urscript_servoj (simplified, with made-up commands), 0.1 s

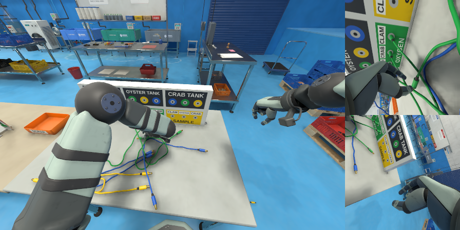R joints 160 51 51 109 67 -18 -62, 478 -275 1075, 8 -18 -98, 91 42 0, 10, tips 13 23 105, 13 56 105, 5 37 63, -8 34 55. L joints 129 -3 32 104 68 4 4, 524 216 862, -10 56 -82, -97 -23 -4, 11, tips 12 -23 105, 13 -56 106, 5 -37 62, -8 -34 55. Torso joints 628. Base. Head 7 41. Camera 137 8 1369, 74 9 -66, 12 -99 0
right: servoj([2.7901, 0.8987, 0.8984, 1.9011, 1.1657, -0.3094, -1.0893])
right: rq_move(223)
right: set_thumb([0.013, 0.023, 0.105])
right: set_index([0.013, 0.056, 0.105])
right: set_middle([0.005, 0.037, 0.063])
right: set_ring([-0.008, 0.034, 0.055])
left: servoj([2.2428, -0.0547, 0.5667, 1.8071, 1.1948, 0.0630, 0.0758])
left: rq_move(221)
left: set_thumb([0.012, -0.023, 0.105])
left: set_index([0.013, -0.056, 0.106])
left: set_middle([0.005, -0.037, 0.062])
left: set_ring([-0.008, -0.034, 0.055])
set_torso([0.628])
set_base([0.000, 0.000, 0.0000])
set_head([0.1156, 0.7230])

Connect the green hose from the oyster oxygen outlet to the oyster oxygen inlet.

right: rq_move(224)
right: set_index([0.013, 0.055, 0.106])
right: set_middle([0.005, 0.036, 0.063])
right: set_ring([-0.008, 0.034, 0.056])
left: servoj([2.1938, -0.0681, 0.5433, 1.7957, 1.1914, 0.0897, 0.1033])
left: set_thumb([0.013, -0.023, 0.105])
set_base([0.000, 0.000, -0.0001])
